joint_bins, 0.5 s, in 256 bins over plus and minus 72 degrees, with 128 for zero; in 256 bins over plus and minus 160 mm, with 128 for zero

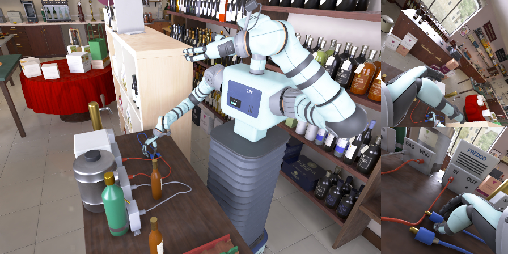R joints -14 45 -9 107 42 -43 52, 374 -360 15, 16 30 -94, 96 -26 8, 23, tips 12 21 105, 18 56 106, 3 57 105. L joints 89 71 -34 98 137 -66 122, 427 93 698, -17 -99 -4, -90 14 42, 81, tips 13 10 103, 18 -89 104, 3 -89 105. Torso joints 373. Base. Camera 880 604 822, -55 -67 -50, -78 63 2

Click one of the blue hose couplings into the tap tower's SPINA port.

128 128 128 127 128 128 128 40 128 127 127 128 127 127 128 124 128 128 128 128 128 128 128 128 255 128 128 128 128 128 128 128 128 128 128 128 128 128
